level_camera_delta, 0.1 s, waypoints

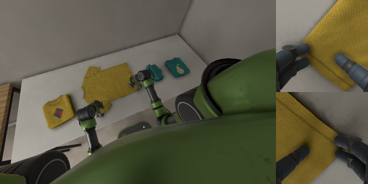R -23 745 400, 0 100 0, 93 0 -36, 36, tips 0 -27 146, 12 26 147, -12 26 147. L -293 744 182, 0 100 0, -3 0 100, 36, tips 0 27 145, 12 -26 147, -12 -26 147. Base. Camera 764, 0 90 43, 100 0 0

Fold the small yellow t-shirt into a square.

R500503500500501500501t500500500i500500500m500500500 L500504500500500500501t500500501i500500500m500500500 B500500500
